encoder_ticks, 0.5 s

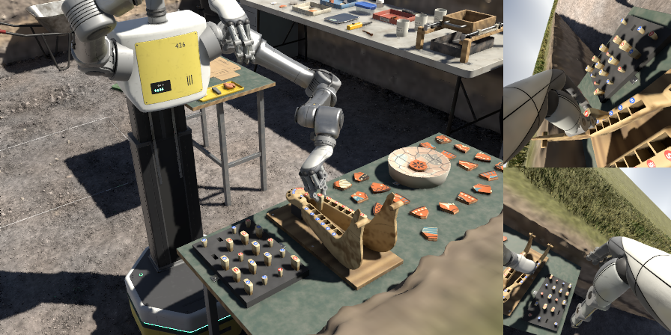R joints 117 38 -62 89 -96 101 -105, 529 56 604, 0 0 -100, 100 0 0, 104, tips 9 -10 133, 25 112 135, 7 113 135, -11 113 131. L joints 33 52 -37 109 64 -55 -40, 666 230 159, 42 6 -90, -18 98 -2, 3, tips 16 -37 134, 17 -63 135, 7 -48 68, -11 -46 60. Torso joints 811. Base. Camera 1727 -537 1055, -76 39 -52, 48 88 -5
3380,2485,1340,3060,960,3195,854,104,9,-10,133,25,112,135,7,113,135,-11,113,131,2427,2638,1630,3292,2779,1425,1589,3,16,-37,134,17,-63,135,7,-48,68,-11,-46,60,811,0,0,2048

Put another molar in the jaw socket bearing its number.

3379,2486,1341,3061,960,3195,854,104,9,-10,133,25,112,135,7,113,135,-11,113,131,2465,2667,1657,3114,2946,1442,1391,0,17,-52,128,20,-47,130,7,-48,68,-11,-46,61,811,0,0,2048
